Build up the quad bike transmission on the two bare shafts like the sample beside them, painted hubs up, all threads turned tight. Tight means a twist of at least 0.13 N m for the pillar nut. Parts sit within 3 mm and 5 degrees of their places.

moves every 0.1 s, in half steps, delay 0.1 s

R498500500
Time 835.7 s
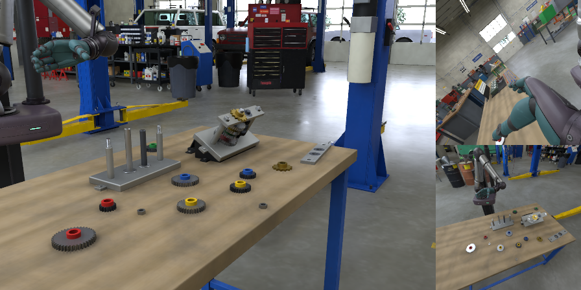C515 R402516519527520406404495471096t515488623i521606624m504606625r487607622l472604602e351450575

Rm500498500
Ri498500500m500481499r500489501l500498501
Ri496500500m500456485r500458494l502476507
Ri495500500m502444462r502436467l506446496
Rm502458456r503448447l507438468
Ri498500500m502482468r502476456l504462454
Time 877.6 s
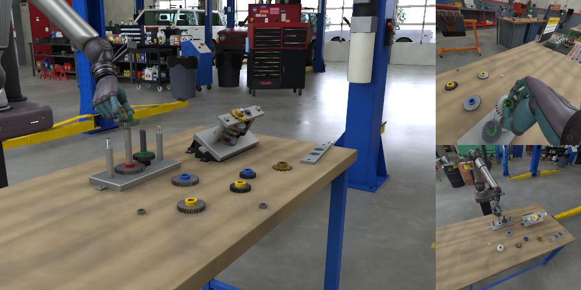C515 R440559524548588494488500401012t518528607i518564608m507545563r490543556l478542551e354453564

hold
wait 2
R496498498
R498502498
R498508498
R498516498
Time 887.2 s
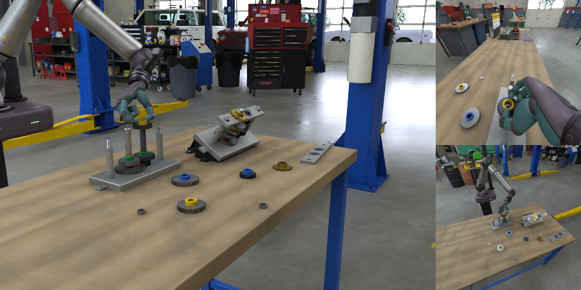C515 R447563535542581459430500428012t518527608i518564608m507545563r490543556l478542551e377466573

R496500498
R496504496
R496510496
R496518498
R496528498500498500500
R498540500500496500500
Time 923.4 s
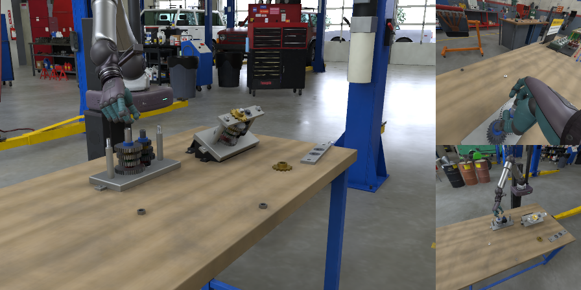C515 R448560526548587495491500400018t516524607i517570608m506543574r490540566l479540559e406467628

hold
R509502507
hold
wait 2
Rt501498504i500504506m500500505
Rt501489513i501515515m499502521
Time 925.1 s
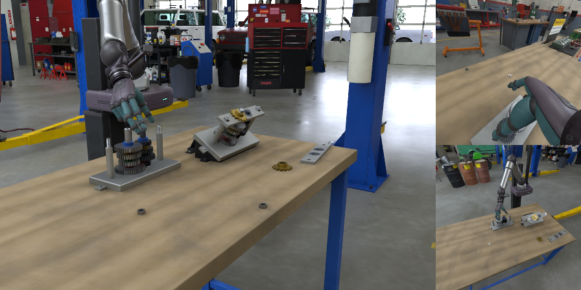C515 R453561527548587495491500400095t515491624i524600626m506602625r490540566l479540559e410467628

R598464500498494502500t500513500i500493499m500488500
R616458510496488506500t500512500i500492499m500488500
R621458522495482508500t500504500i500498500m500498500
R622460534495476510500t500515499i500491500m500493499r500500498l500500499
R619464544493472511500t500503500i500495500m500496500r499500500l500499500
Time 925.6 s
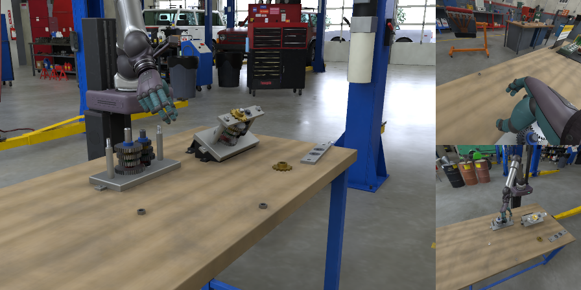C515 R474554529546589498499498400065t516508624i524588625m506587625r490540566l479540559e426466632

R618468554493470511500i500496500r500500501
R615472560493470513500i500499500r500500501
R615478564493470513500
R615484568493468513500
R612492570493466513500
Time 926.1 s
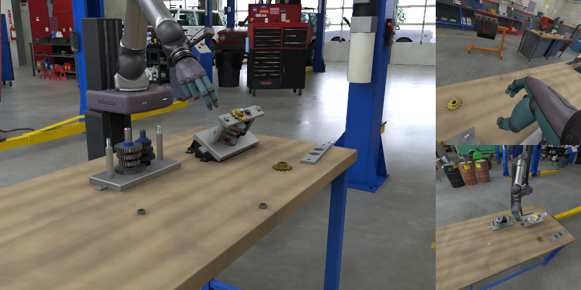C515 R499548540537593502521494402057t515511624i523583626m506582625r490540566l479539559e436465638

R612496572493466513500
R610504574493466513500
R610512574493466513500
R610520572493466513500
R610526570493466513500
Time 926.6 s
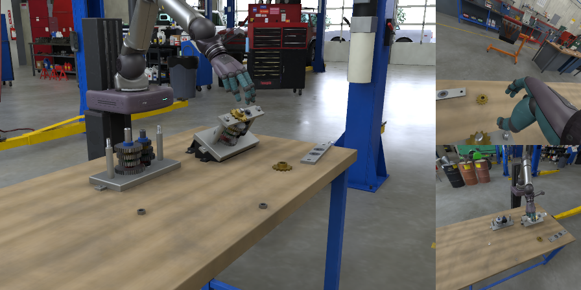C515 R523549555527596505545492411057t515511624i523583626m506582625r490540566l479539559e446467641

R609536565493466513500
R607542561491466513500
R606550557491466513500
R606558553493466513500
R604566547493468511500
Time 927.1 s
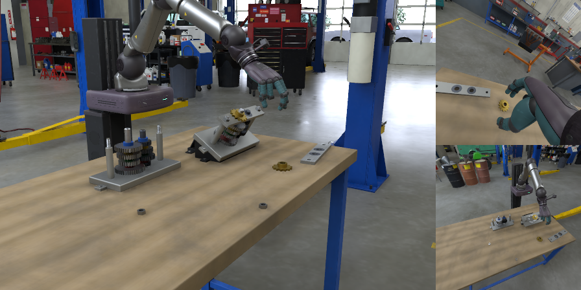C515 R545558569515599505567493426057t515511624i523583626m506582625r490540566l479539559e459475641

R601572541493468511500
R597578534493470511500
R596584528493470511500
R590588522493472509500
R585588519495474510500
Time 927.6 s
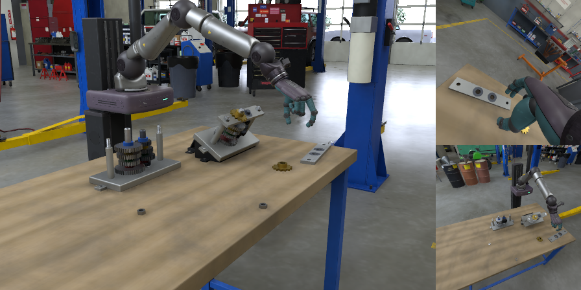C515 R567574576505600502582498443057t515511624i523583626m506582625r490540566l479539559e474495637

R569576512495480508500
R551558508496484506500
R528534502
hold
R502502500
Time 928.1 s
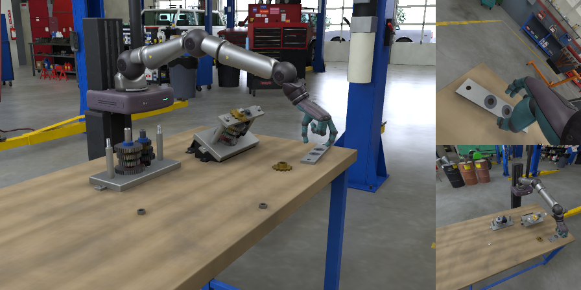C515 R579588578499600500589500454057t515511624i523583626m506582625r490540566l479539559e481514636

hold
hold
hold
R496514504
R494528505
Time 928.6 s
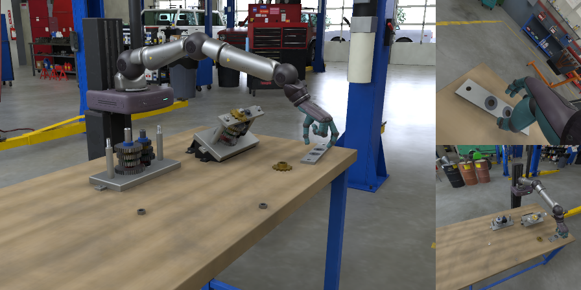C515 R580589578500600499589500455057t515511624i523583626m506582625r490540566l479539559e482515636

R494538505502498500500
R496536504t500505500i500495500m500495500
R496524502
R496514502i500495500m500495500
Rt500504500i500495500m500495500
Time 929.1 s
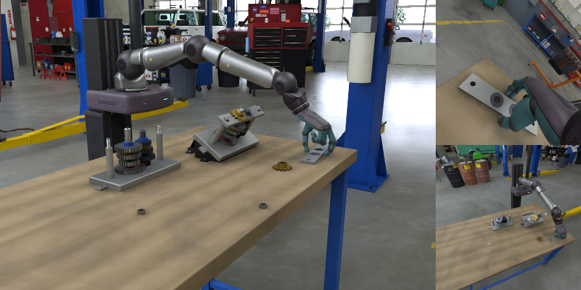C515 R579595579500600500590501455048t516515624i523578626m506577625r490540566l479539559e482517635

Rt499504500i500495500m500495500
Ri500495500m500495500
Rt500504500i500494500m500501500
Rt500501500i500499500m500499500
Rt501510499i500495499m500495499r500500499l500501499
Rt501519496i499491498m500490497r500500497l501500498
Rt502525494i499487497m500488496l501500497
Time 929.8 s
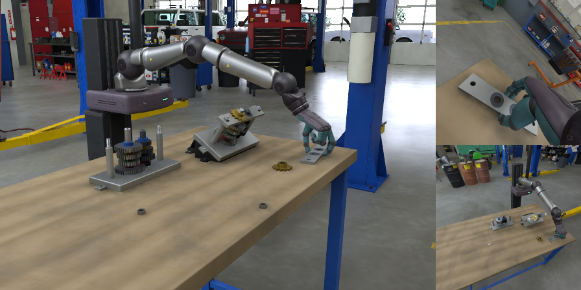C515 R579595579500600500589500455040t515519625i524574625m506574625r490540565l479539558e482517635

R498494502r500500497l501500497
R496484504t502525493i499487497m499487496r500500497
R493462513r500500497l500500498
R485438531r500500497l500500498
R476418550
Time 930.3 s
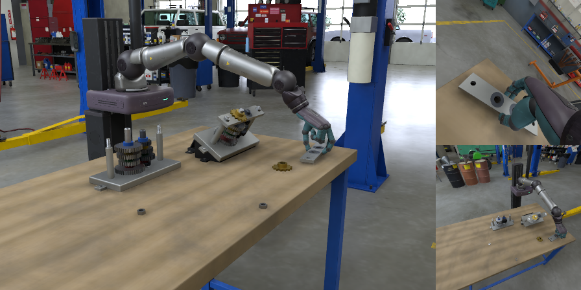C515 R578591581499600500589501455039t515520624i524573625m506573625r490540560l479539555e481512636

R466406569498502500500r500501497l500501498
R459400581500504500500
R456400587500506500500
R454404590500508500500r500501498l500501498
R454408592500508500500
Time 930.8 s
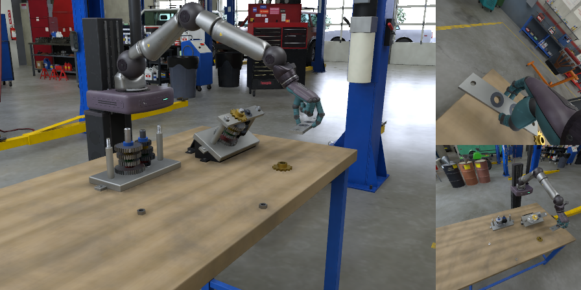C515 R571571597500600500588500453039t515520624i524573625m506573625r490541557l479540552e474484649

R454410594500508500500
R454412596502508500500r499502499l500501499
R451414598502508500500
R451416598502508502500
R451420598500508502500
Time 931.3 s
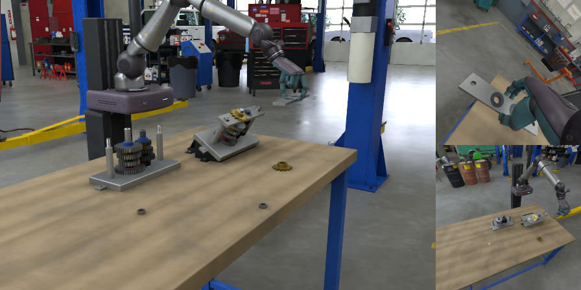C515 R561553618500600500585500447039t515520624i524573625m506573625r490543556l478542550e463466667

R451424598500506502500
R456436589500506500500
R464454569
R476472546
hold
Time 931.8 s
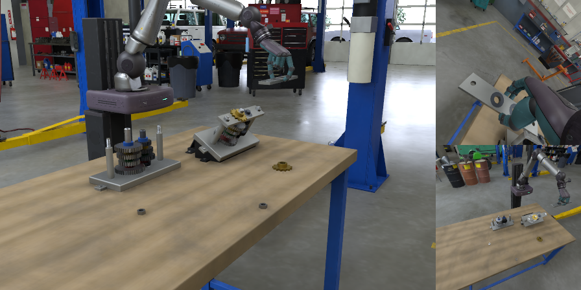C515 R553542635500600500583499444039t515520624i524573625m506573625r490543556l478542550e452457680

R493494509
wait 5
R496496498
hold
hold
hold
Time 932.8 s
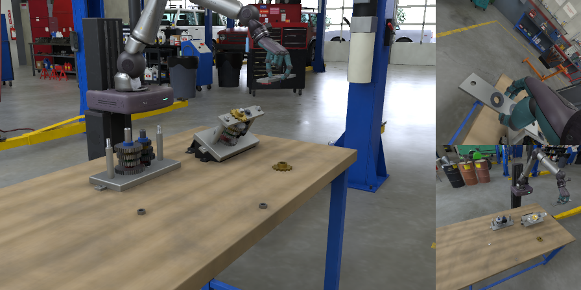C515 R553541636500600500583500444039t515520624i524573625m506573625r490543556l478542550e451457680

B500499500
B499496500
B498490500
B497483500
B495475500
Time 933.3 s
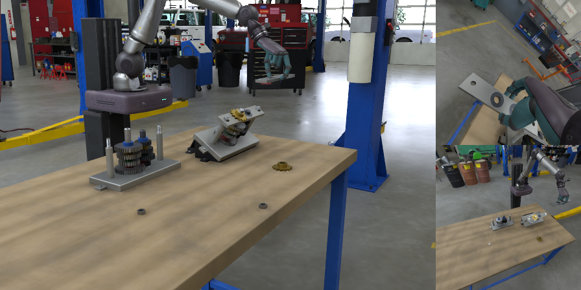C515 R550541633500600500583500444039t516520624i524573625m506573625r490543556l478542550e448457677

B493468500
B492462500
B491456500
B490451500
B490446500
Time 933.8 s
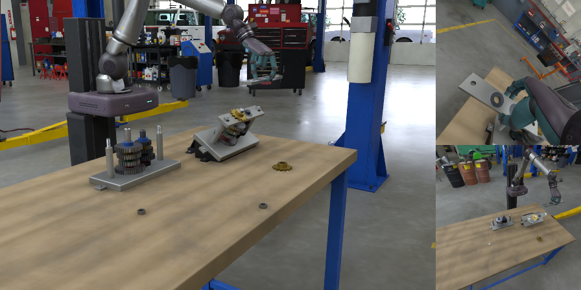C515 R534541618500600500583500444039t515520624i524573625m506573625r490543556l478542550e432457662

B489442501
B488438501
R496496500 B487435500
B486433500
Rt501525494i498486497 B486431500
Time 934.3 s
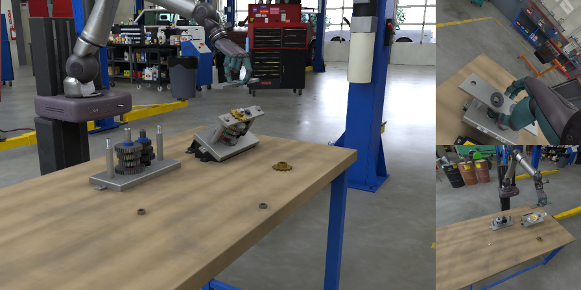C515 R509541593500600500583500444039t515520624i524573625m506573625r490543556l478542550e408457637

B486430500
B486429500
B486430500
B486432500
B487434500
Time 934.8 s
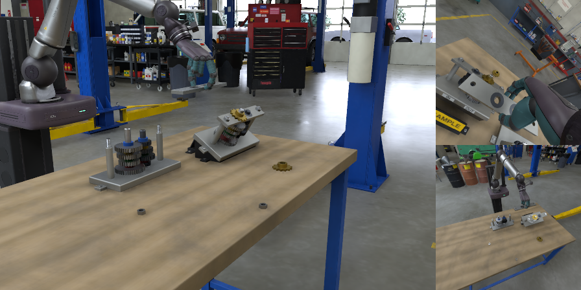C515 R481541566500600500583500444039t515519624i523573625m506573625r490543556l478542550e380457610

B487436501
B488440501
B489444500
B490449500
B490454500
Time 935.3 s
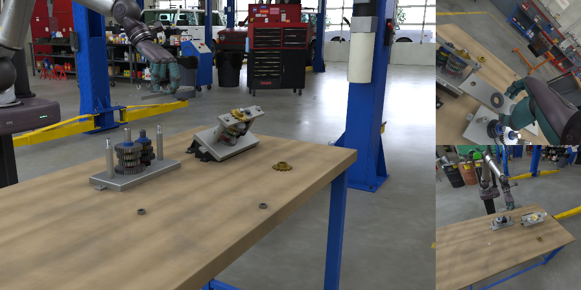C515 R458541543500600500583500444039t515519624i523573625m506573625r490543556l478542550e357457587

B492460500
B493466500
B495473500
B496479500
B497486500
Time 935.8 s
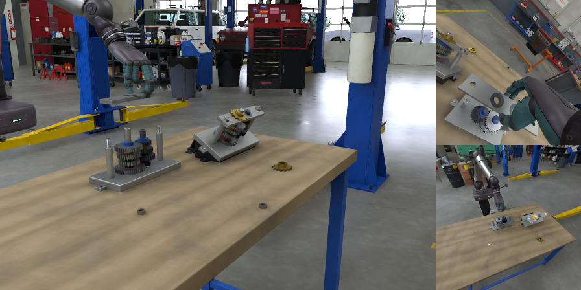C515 R445541530500600500583500444039t515519624i523573625m506573625r490543556l478542550e344457574

B498493500
hold
hold
hold
hold
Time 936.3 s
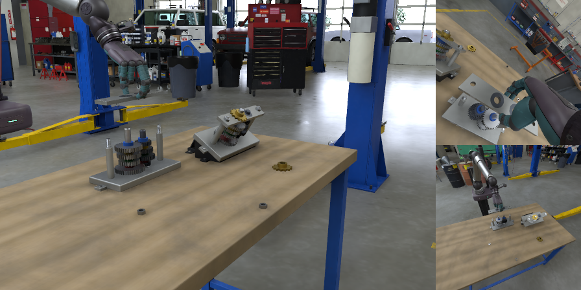C515 R445541529500600500583500444039t515519624i523573625m506573625r490543556l478542550e343457573

hold
R496516500
R496538500
R496562502
R496574500500502498500i499487497m500488497
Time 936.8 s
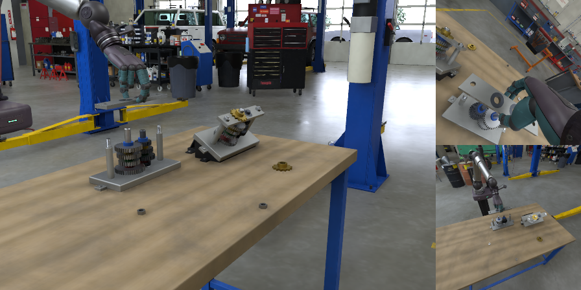C515 R444547529500600500583500444039t515519624i523573625m506573625r490543556l478542550e345458573

R494574501
R494564499
R494540499
hold
hold
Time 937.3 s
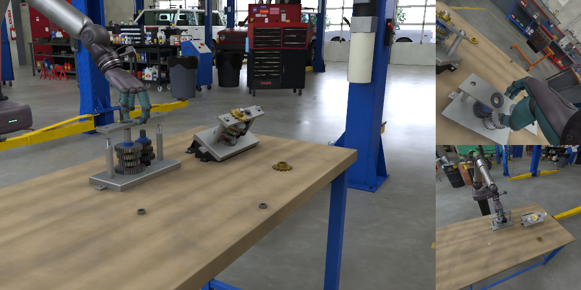C515 R444559530501600500583500444039t515519624i524573625m506573626r490543556l478542550e349460573

hold
R500496500498502502500
R502498502496502502500
R502502502
R498508502
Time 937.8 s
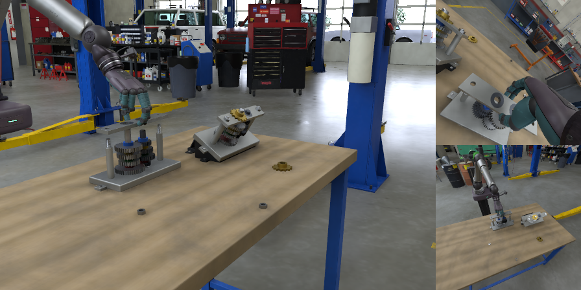C515 R444559530500600498582499443039t515519624i524573625m506573626r490543556l478542550e350461575

R496514500
R496516500
R498516500
R498516500
R498516500
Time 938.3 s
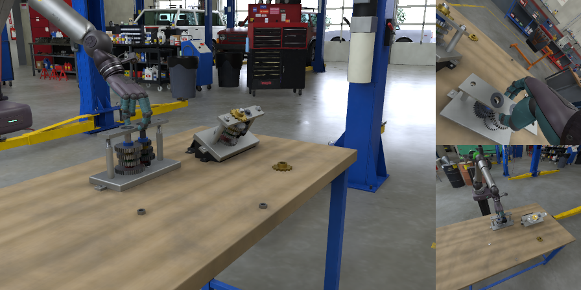C515 R444563530500600498582499443039t515519624i524573625m506573626r490543556l478542550e352462575

R496514500
R496508500
hold
hold
R498498500
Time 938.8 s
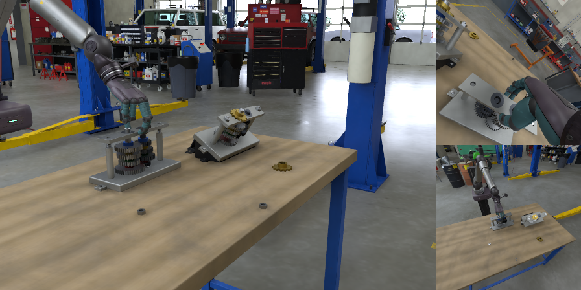C515 R444565530500600498582499443039t515519624i524573625m506573626r490543556l478542550e353463575

hold
Rt503526493m500488496
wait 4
R498504500
R498512500
R498518500
R498520500
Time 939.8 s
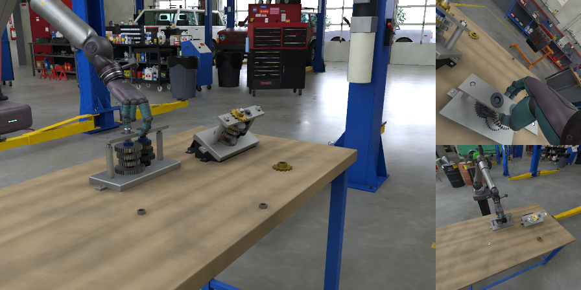C515 R444567530500600498582499443039t515519624i524573625m507573625r490543556l478542550e354464575

R498514502
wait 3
R498500500t503519496i499491498m499491497
Rt501507499i500497499m500497499
Rt500499500i500501500m500501500
Rt500497500i500503500m500503500
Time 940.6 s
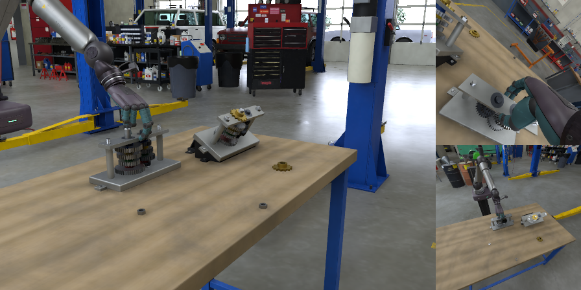C515 R444569530500600498582499443041t515518624i524574625m507574625r490543556l478542550e355465575

Rt500495500i500505500m500505500
Rt501494500i500508500m500507500r500498504l500498504
Rt500496500i500505500m500505500r500499504l500499503
Rt500499500i500502500m500502500r500498507l501498506
R496494500l501499502
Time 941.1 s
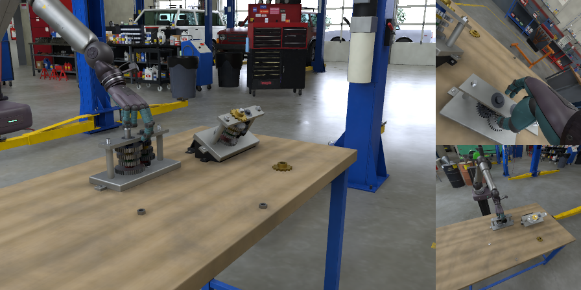C515 R444569530500600498582499443054t515512624i524581625m507581626r490541560l478540554e356465575

R496482500t500501500r500500504l501498503
R496464498r500500502l501499503
R499442490r500500502
R502428476r500500502
R506432454r500500502
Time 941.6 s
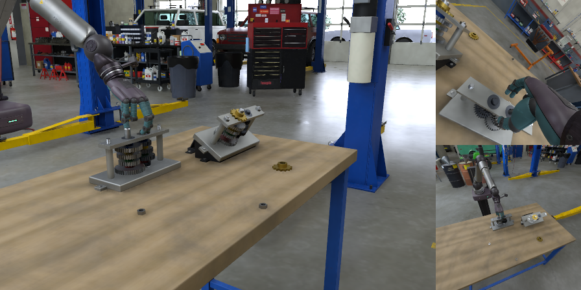C515 R445562529500600498582499443053t515513624i524581625m507580626r490541565l479538559e352462574

R509450439l500501501
R509476441
R506498452
R502506472
hold
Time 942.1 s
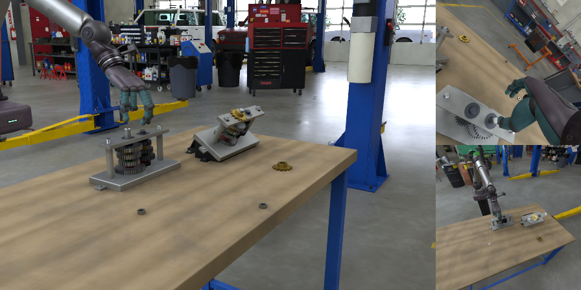C515 R447556518500600498582499443053t515513624i524581625m507580626r490541566l479539560e352463567

hold
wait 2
Rt500498501i499504501m499495498
Rt500490501i497512501m498479488
Rt500481500i495518500m499466469
Rt500479498i494517499m500470460
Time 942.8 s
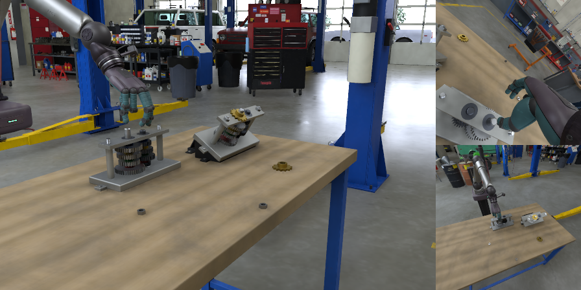C515 R447557518500600498582499443056t515507625i522589626m505566618r490541566l479539560e352463567

Rt500484497i494514497m501484466
Ri496507498
Rm501498493
Rm501500495
hold
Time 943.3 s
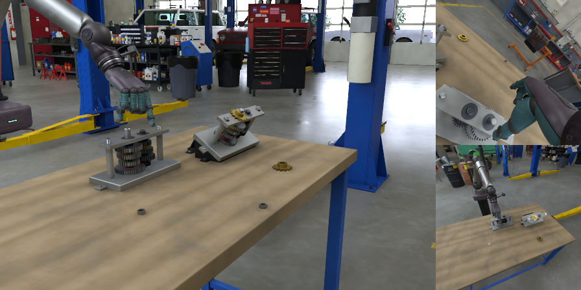C515 R447557518500600498582499443071t515488623i515605624m506542578r490541566l479539560e352463567

Rm500501497
hold
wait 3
R498498496t500502501i500499500
R499500484t500516501i500489502
R503506464500502500500t500518498
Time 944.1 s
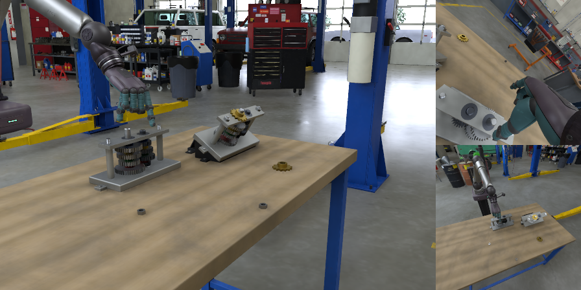C515 R447557517500600498582499443067t515491624i515602625m506543574r490541566l479539560e352463566

R509524439i500485496
R513542415500504500500t500510491i500488492
R516560401502506500500t501511485i500487485
R517568395502506498500t501511487i501489486
R517574395502506498500t501511491i501490491
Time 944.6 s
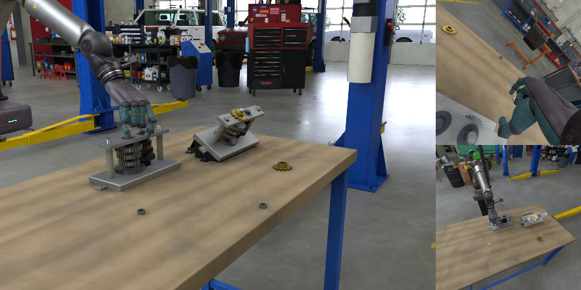C515 R450566500499600499580500441031t516515610i515579611m506543574r490541566l479539560e359472555

R517576395500506498500t501510496i502490496
R517576395500506498500t501506499i501494499
R517576395500506498500t501502500i501495500
R517576397500506498500
R516572403500506498500
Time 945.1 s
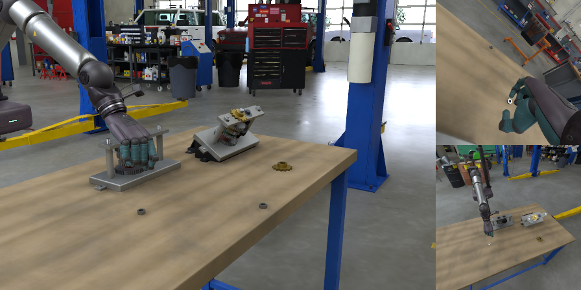C515 R455583478500600500578500437018t517523607i517569608m506543574r490541566l479539560e367489539

R511560417
R507544436500504498500t499501499i500497499m500500499r500500499l500500499
R503526462t500503500i500500499m500501500l500499500
Rt500501499i500498499m500500499l500500499
Rt501501500i500501500m500500501l500500501
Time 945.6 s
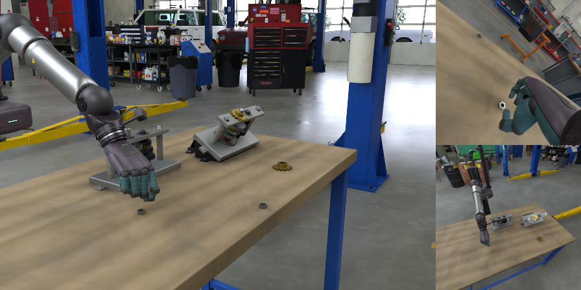C515 R457592466500600500576500435016t517525606i517567607m506544574r490541566l479539559e370503530

Rt500501500r500500501
R498498500
hold
R498506500
R498520500
R498532500500498500500
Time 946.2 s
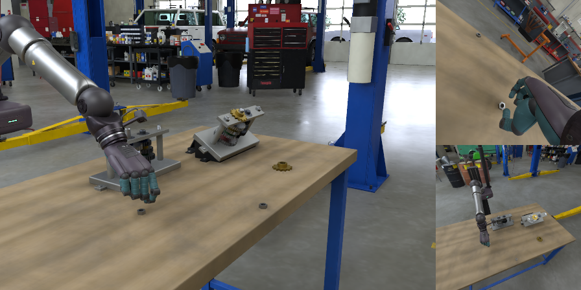C515 R457593466500600500576500435015t517526606i517568607m506544575r490541566l478539560e370503530

R498538500
R498532502t500505500i500496500
R498522502
Ri500496500
Ri500495500
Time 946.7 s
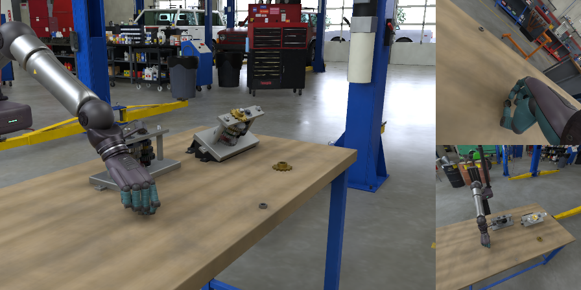C515 R457599466500600500577500436009t517531606i518564607m506543575r490541566l478539560e371507529

Rt500501500
Rt500497500i500495500
Rt500498500i500499500
Rt501503498i501497498m500500498r500500499l501500499
Rt501508497i501494497m500500497r500500497l501500497
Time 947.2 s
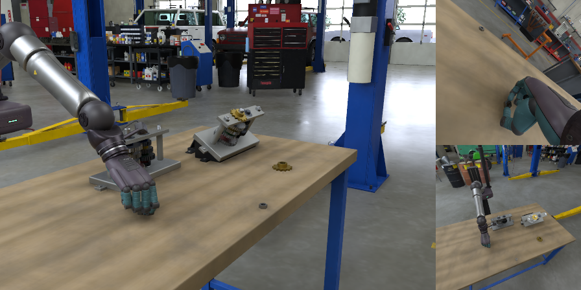C515 R457599466500600500577500436007t517530606i518560607m506543574r490541566l478539560e371507529

Rt501510496i501492496m500500497
R498496500i501492496m500500497r500500497l501500497
R498486500500498500500t501509497i502491496m500500497r500500497l501500497
R496476504500494500500m500500497
R489462511500482500500t500509496i502490495m500500497r500500497l500500498
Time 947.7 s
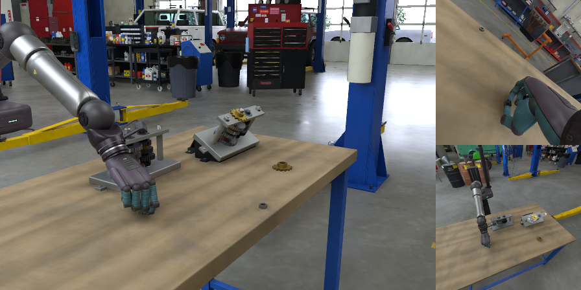C515 R457598466500600500577500437005t518532607i519560608m506544569r490540562l479539555e370506529

R482456523500468500500m500500497r500500497l500500498
R480452528500458500500
R477454532500454500500m500500497r500501497l500501498
R479456534500452500500
R479458536500452500500
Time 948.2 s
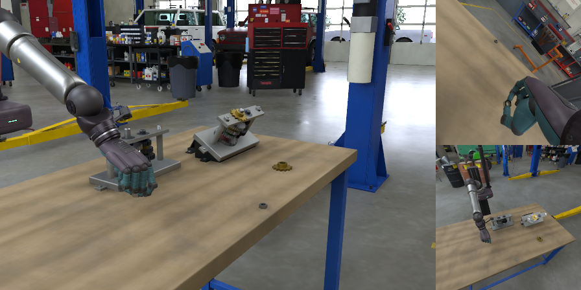C515 R454589471500600500592500460005t518532607i518560608m507544565r490541558l479540552e360497522

R479460534500452500500m500501498r500501498l500501499
R477462534500454500500
R477466534502454500500
R479464534502452500500r499501499l500501499
R479466532500452500500
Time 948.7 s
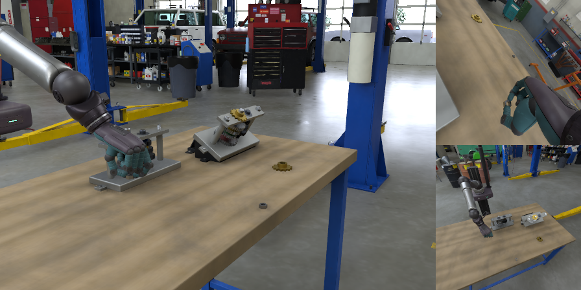C515 R449581479500600500600500494005t518532607i518560608m507545563r490542556l478541551e350494515

R479468532500452500500
R477468532500452500500
R477470534502452500500
R477470534502454500500
R477470534502454500500
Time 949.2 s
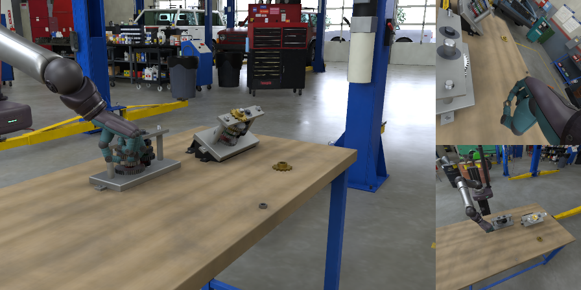C515 R445575485500600500596500529005t518532607i518560608m507545563r490543556l478542551e345494511

R477470536500454500500
R477472538500452500500
R477472538500452500500
R477472536502452500500
R477474538502454500500
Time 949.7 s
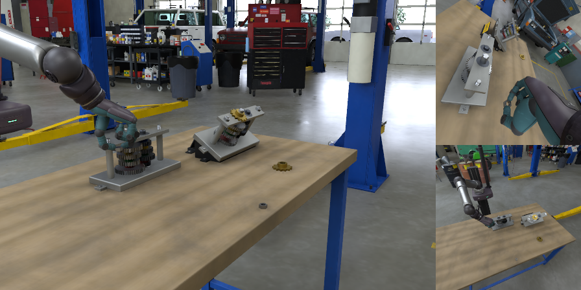C515 R441569493500600500580500560005t518532607i518560608m507545563r490543556l478542551e343495510

R475474540500454500500
R472474542500454500500
R472474544500452500500
R470478548500452502500
R470482550500454502500
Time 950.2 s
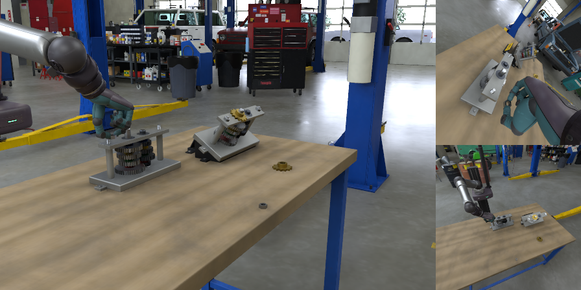C515 R435564502500600500555500584005t518532607i518560608m507545563r490543556l478542551e343494511

R470488550500458500500
R472494544502464500500
R479498530502476500500
hold
hold
